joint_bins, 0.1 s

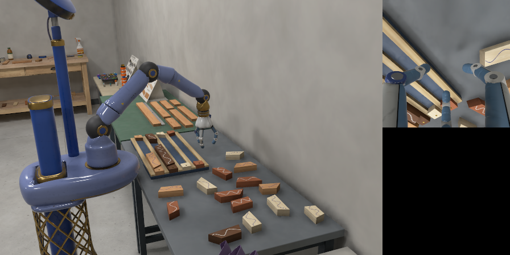R joints -12 44 -2 81 1 53 79, 603 106 89, 3 0 -100, 37 -93 1, 72, tips 0 -44 147, 39 22 147, -38 22 147. Torso joints 582. Base. Camera -66 -1655 807, 30 90 -32, 94 -33 -3

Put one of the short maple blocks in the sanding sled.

131 140 121 105 134 137 148 129 128 128 128 128 128 128 128 128 128 128 128 128 128
